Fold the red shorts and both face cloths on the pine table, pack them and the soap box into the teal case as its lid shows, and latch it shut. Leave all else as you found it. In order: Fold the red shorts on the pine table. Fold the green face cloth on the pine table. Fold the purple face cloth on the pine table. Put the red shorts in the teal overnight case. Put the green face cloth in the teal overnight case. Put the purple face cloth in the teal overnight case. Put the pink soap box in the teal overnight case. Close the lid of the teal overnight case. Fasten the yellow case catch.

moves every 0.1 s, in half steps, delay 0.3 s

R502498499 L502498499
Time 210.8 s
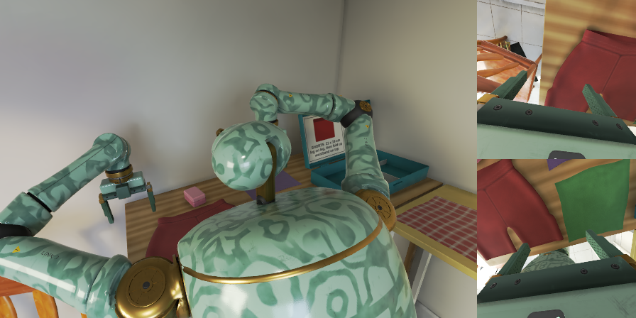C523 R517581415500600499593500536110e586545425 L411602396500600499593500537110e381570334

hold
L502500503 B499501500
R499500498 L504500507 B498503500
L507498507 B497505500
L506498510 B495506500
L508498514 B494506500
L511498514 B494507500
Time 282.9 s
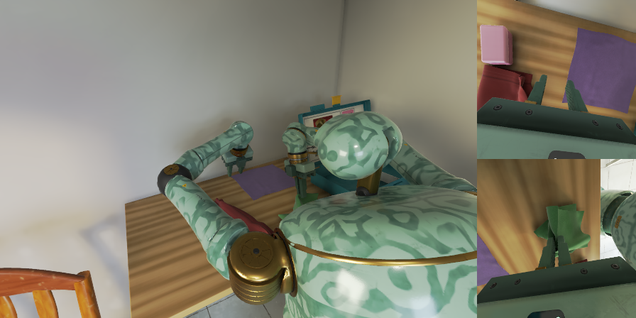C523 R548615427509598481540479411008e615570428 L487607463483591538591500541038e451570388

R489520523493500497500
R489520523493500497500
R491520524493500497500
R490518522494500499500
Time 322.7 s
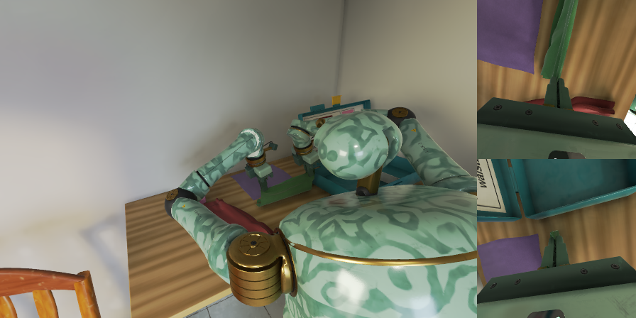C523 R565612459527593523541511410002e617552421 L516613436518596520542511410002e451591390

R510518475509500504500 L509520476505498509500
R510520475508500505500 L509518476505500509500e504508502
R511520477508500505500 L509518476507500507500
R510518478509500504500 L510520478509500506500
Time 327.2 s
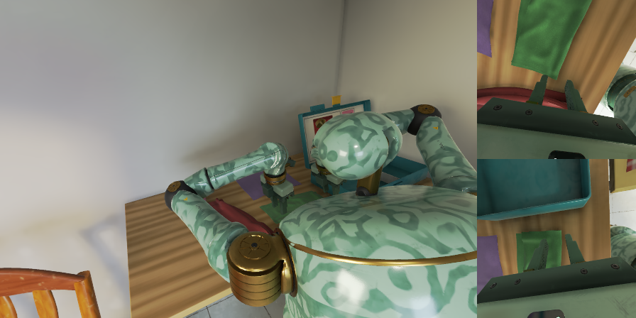C523 R577618433526593525553508415034e633551419 L525619415510599514553506415035e452585391

R497494488499470498500 L490492522496472500503e506482501
R495494489497470499500 L490492522494470501500e506480501
R495494489496470498500 L491492524494468501500e509480504
R494496490498468497500 L492494526494468501500e509482504
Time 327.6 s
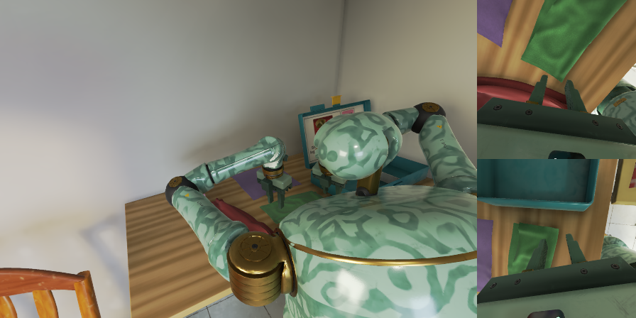C523 R577617430522593528570505428037e634549418 L523617420507599511569503428036e453582392

R492498491498468497500 L490494525494468501500e509484504
R493498493498468497500 L491496524494466501500
R491498494498468497500 L492498526494466501500
R488498496500466500500 L496500528494468501500
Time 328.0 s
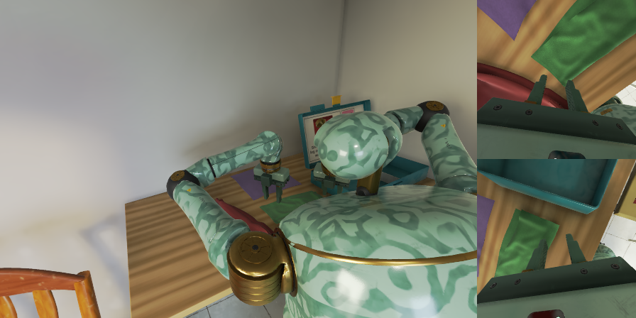C523 R575616428517594531585502447037e636548417 L521616426504600507584501446038e455577392

R486500497503466501500 L501500532494468501500
R486502497504468500500 L509500537496466500500
R485502498504468500500 L511502538496466500500
R482502497504468500500 L516504537494468501500
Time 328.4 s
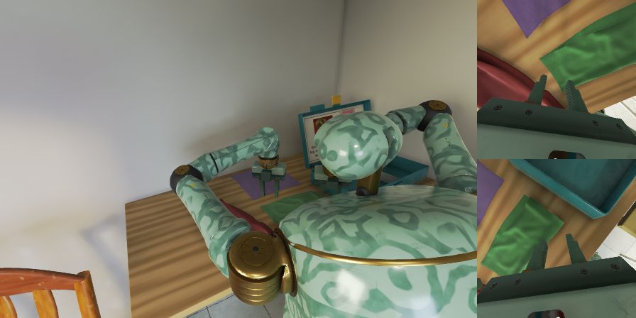C523 R573616427512594533594500467037e637547417 L519616431501600503594500467038e457574394

R481504495503468501500 L523504538494468501500
R478506495503468501500 L529504532496470500500
R475506494504470500500 L532506525496470500500
R471508494504472500500 L536508520496472500500
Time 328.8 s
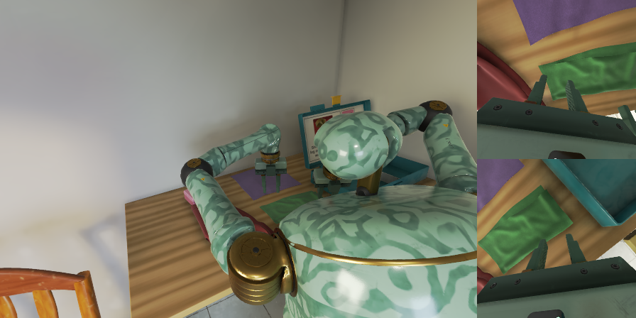C523 R570617427503592538600500491037e637548417 L522617439500600498600499491038e464571397

R465510496503472501500 L542512514497474499500
R458516500500476500500 L548518510499476498500
R448520504500478500500 L551524506499478498500
R447522505500482500500 L549526503499482498500
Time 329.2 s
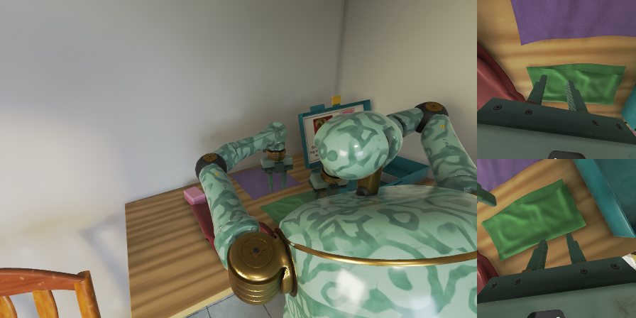C523 R563619426494591540599500516037e635549418 L530619446501600493599500517038e474570401

R455518504499484503500 L545524501500486500500
R473510502 L528514499500492500500
hold
hold
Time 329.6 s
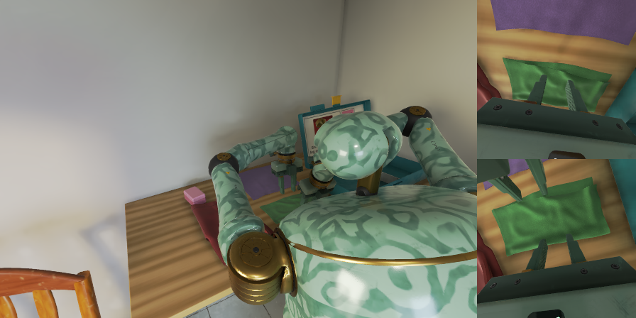C523 R552623427488591539595499532037e627552421 L540624448502600492595500532038e483571404

hold
R502506499 L501506497e493512500
R502512499 L501514494
R502516499 L500518496
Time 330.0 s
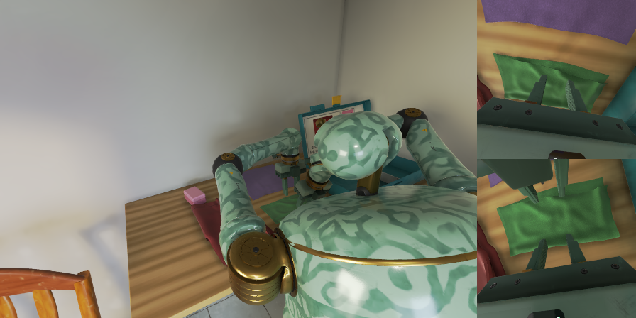C523 R550624428486591538594500534037e625553422 L542625448503600492594500534038e486572405

R503518498 L499518494
R503520498 L500520493
R503518501 L501522494
R503516501 L500520496
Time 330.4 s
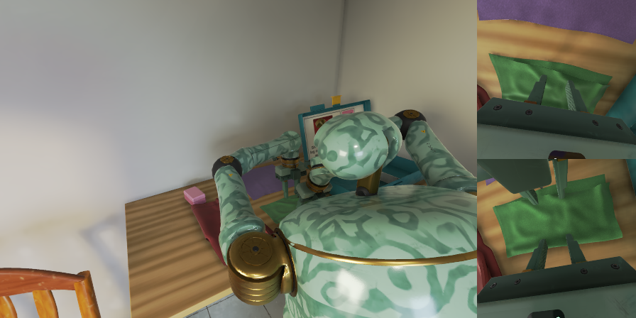C523 R551627428486591538594501534037e625554422 L543629447503600492594500534038e485575406

R502514499 L500516496
R502508499
L501504497500500500497
R502504499499500498500 L501504497500500500496
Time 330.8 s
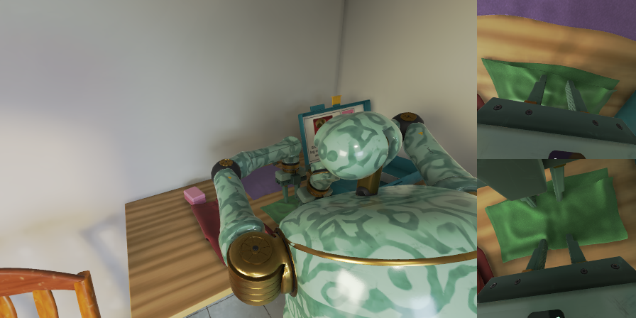C523 R551631428486591538594501534037e625557423 L543633446503600492594500534038e484577406

hold
L500504500499500498503
hold
hold
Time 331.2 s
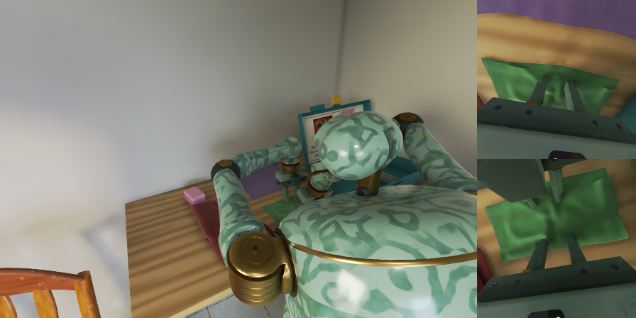C523 R551631428486591539594500534037e625557423 L543633446503600492594500534034e484578406

R502504499499500498495 L499504498500500500495
hold
hold
R502506499500500500500 L502504499
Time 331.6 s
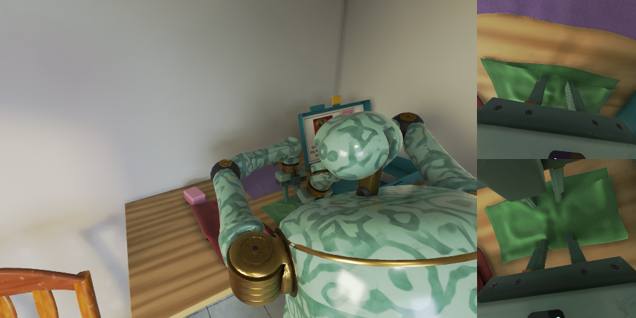C523 R551631428486591539594500534037e625557423 L543633446503600492594500534037e484578406

R502506499500500500494 L502504499498500501495
hold
L500504500500500500500
hold
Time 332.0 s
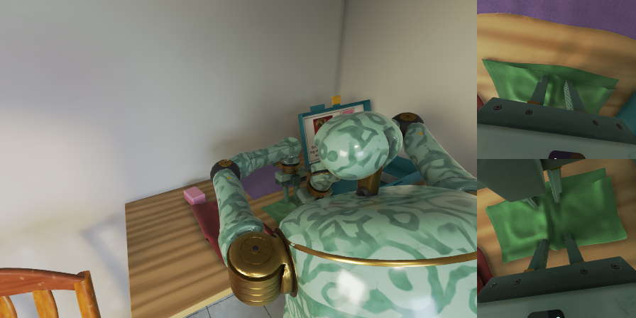C523 R551631428486591539594500534033e625557423 L543633446503600492594500534032e484578406

R500506500499500498495 L500504500500500500494
hold
hold
hold
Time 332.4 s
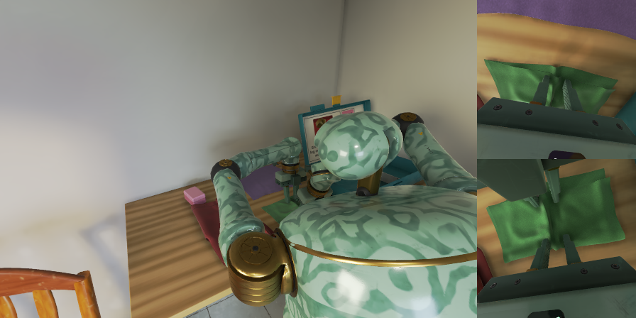C523 R551631428486591539594500534023e625557423 L543633446503600492594500534022e484578406

R502506499500500500495 L502504499500500500495
hold
hold
hold
R502506499497500499494 L500504500499500498495
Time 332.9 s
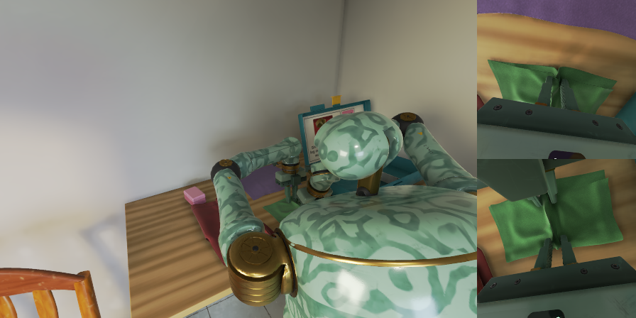C523 R551631428486591539594500534018e625557423 L543633446503600492594500534017e484578406

hold
R500506500499500498500
hold
R503506501499500498494 L500504500500500500494
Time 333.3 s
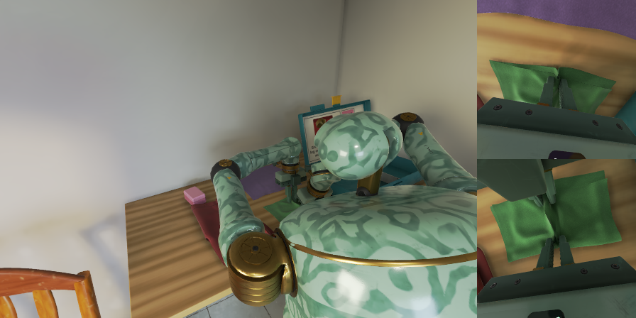C523 R551631428485591539594501534013e625557423 L543633446503600492594500534013e484578406

R503506501500500500494 L500504500500500500494
hold
hold
hold
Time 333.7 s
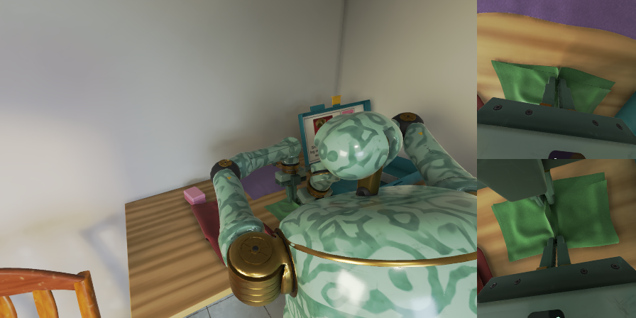C523 R551631428486591539594500534005e625557423 L543633446503600492594500534008e484578406

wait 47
R502494499499500498500 L500492500
R503480501498500497500 L500480500
R500468500501500497495 L503468501
R501464497 L502462499501500497500
R502462499501500497500 L502462499
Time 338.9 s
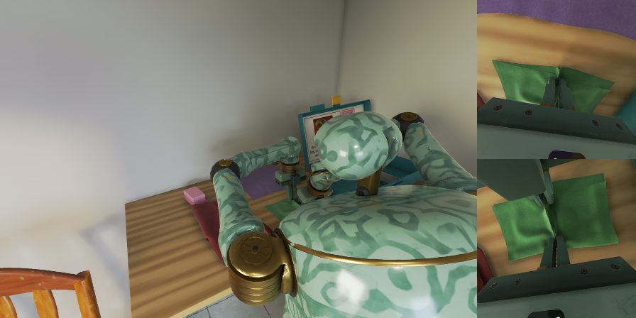C523 R551631428486591539594500534004e625556423 L542633446503600492594500534008e484577406

R503462501 L500462500502500499500
R503458501501500497500 L503460501502500499500
R503456501 L503456501501500497500
R504456500502502496500 L504454500501500497500
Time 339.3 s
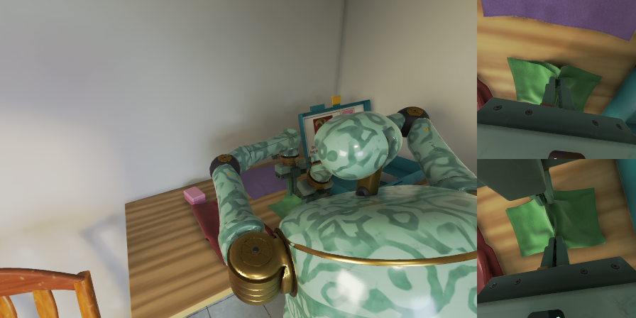C523 R552622428488591539594498534003e626552421 L543624446505600492594498534007e484573405

R507456500501500494500 L507454500502500496500
R510456501501500494500 L512456500502500496500
R515456502502500496500 L516456500501500494500
R522456501502500496500 L521458499501500494500
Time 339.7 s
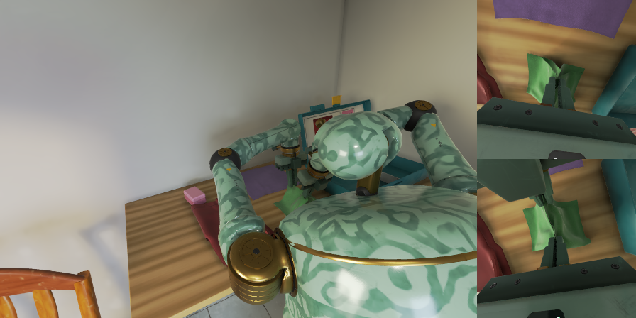C523 R552613428490591540594496534003e627547418 L544615446506600493594496534007e485568404

R526460500501500494500 L526460500501500494500
R533468503502502492500 L534468502501502494500
R541478505502502492500e529500494 L540478504503500493500
R545488508503500493500e536514501 L545488505503500493500
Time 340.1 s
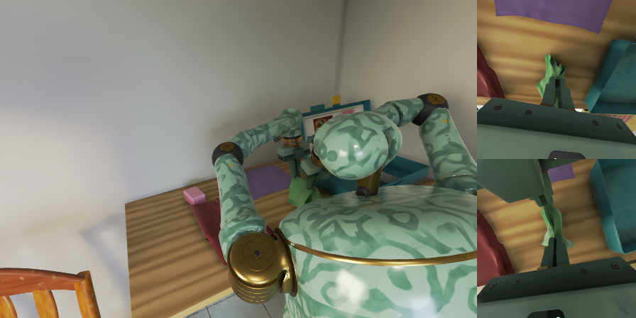C523 R556605429492591541594493534003e631542414 L547607447510599494594493534007e487563403

R546494510503500493500e536510497 L545494508503500493500
R545496508503500493500e533504492 L546496510503500493500
R542496507503500493500e532508495 L543496509503500493500
R542498507503500493500e532516499 L542498507503500493500
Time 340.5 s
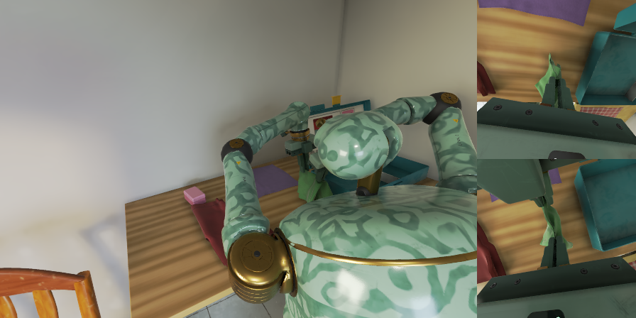C523 R565600430497591542593488534003e637541412 L556601448515599496593487534007e494561403

R540500508501500494500e531516497 L540500508
R537498510501502494500 L537498508502500496500
R535496507501502494500 L536496506502500496500
R532498506502500496500 L532498506502500496500
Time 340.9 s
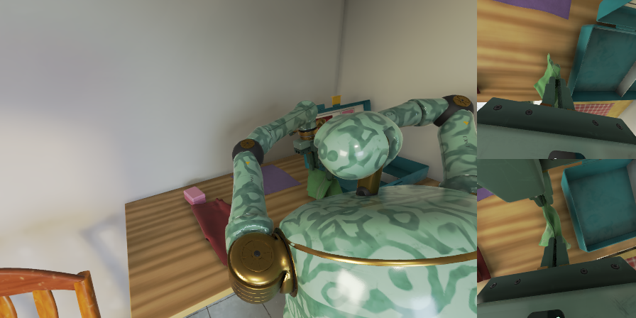C523 R574599432501590544592483534003e645544411 L566601450519598498593483534007e502562404

R529500506 L528500507502500496500
R518498503501500497500 L517500504
hold
hold
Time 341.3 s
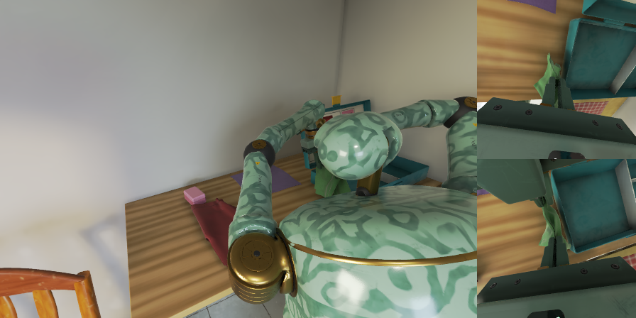C523 R581599434503590544592480533003e651545409 L572601452521598499592480533007e510563404

hold
hold
L501498497
hold
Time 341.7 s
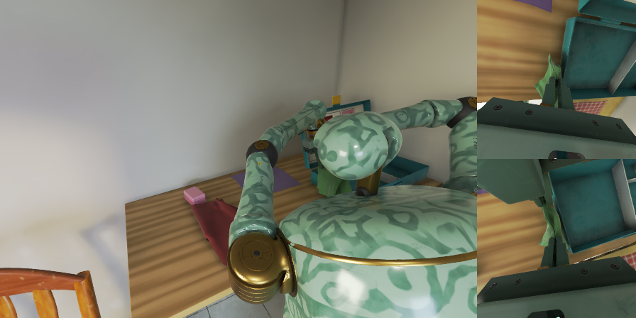C523 R583599434504589545592479533003e653545408 L574601452522597499592479533007e512564403

hold
hold
hold
hold
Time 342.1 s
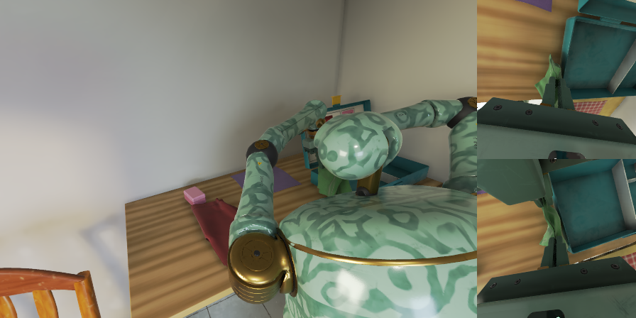C523 R583599434504589545592479533003e653545408 L574601452522597499592479533007e512563403

hold
hold
hold
hold
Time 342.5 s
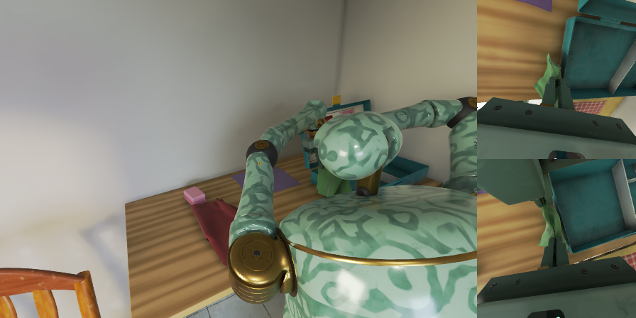C523 R583599434504589545592479533003e653545408 L574601452522597499592479533007e512563403

hold
hold
hold
hold
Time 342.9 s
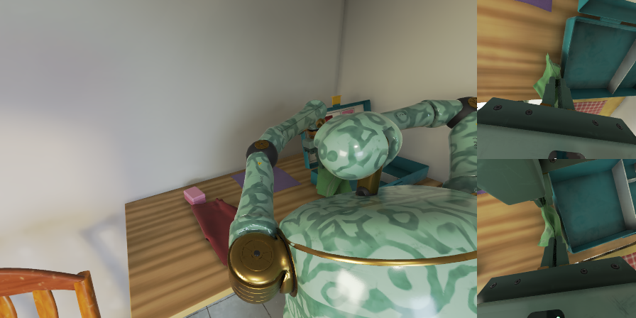C523 R583599434504589545592479533003e653545408 L574601452522597499592479533007e512563403

hold
hold
hold
hold
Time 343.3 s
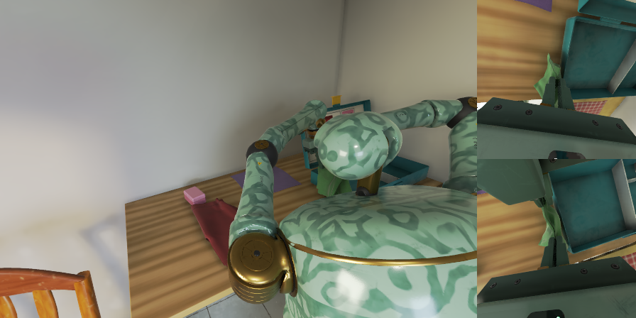C523 R583599434504589545592479533003e653545408 L574601452522597499592479533007e512563403

hold
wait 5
R499500498502500496500 L499500498501500494500
R496500498505500490500 L496500498503500489500
R493500497505500485500 L493500497505500485500
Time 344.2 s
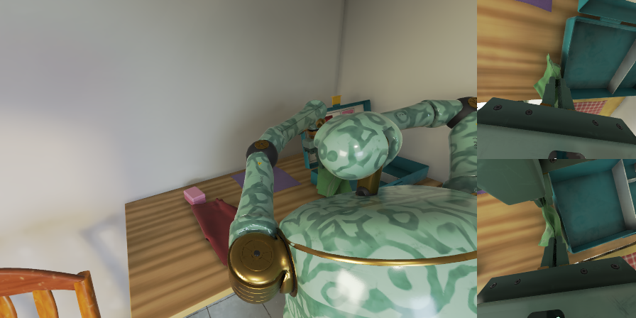C523 R583599434504589545592479533003e653545408 L574601452522597499592479533007e512563403

R493500497507500484500e463488509 L493500497507500484500
R493502497507500484500 L493502497507500484500
R492502495506500482500e461490510 L492502495506500482500
R492500495507500481500e458484505 L492500495505500481500
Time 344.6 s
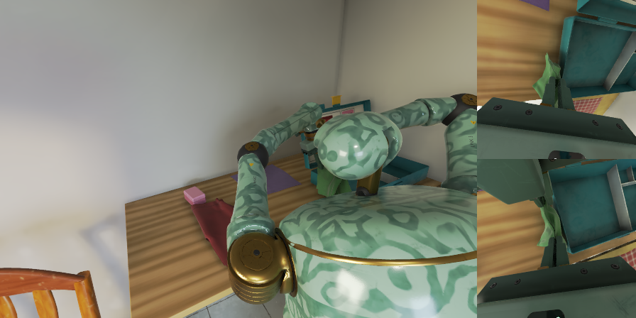C523 R582599434511587547590471533003e649542408 L574601452530595502590471533007e505565405

R493502497507500481500 L493500497506500480500
R493502497507500481500 L492500495507500481500
R492500495507500481500 L492502495507500481500
R492500495507500481500 L492500495505500481500
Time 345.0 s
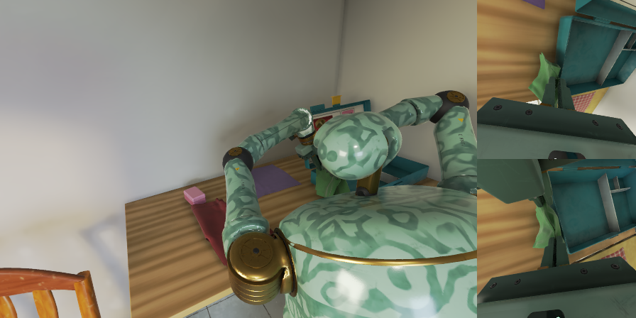C523 R581600434521583551586459531003e640540410 L572602452541591506586459531007e494568405

R492500495507500481500 L493500497506500482500
R495500496506500482500 L493500497506502482500
R495500496505500485500 L493500497506502482500
R495500496505500485500 L495500496505500485500
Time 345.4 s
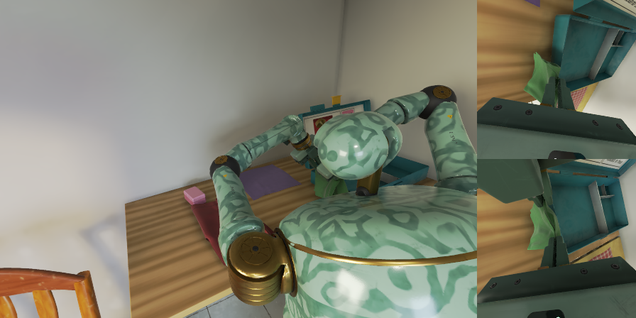C523 R579600433534576556578445528003e630536409 L570602451555583511578445529007e484574405

R495498496504500488500 L495498496504500488500
R496498498503500493500
hold
hold
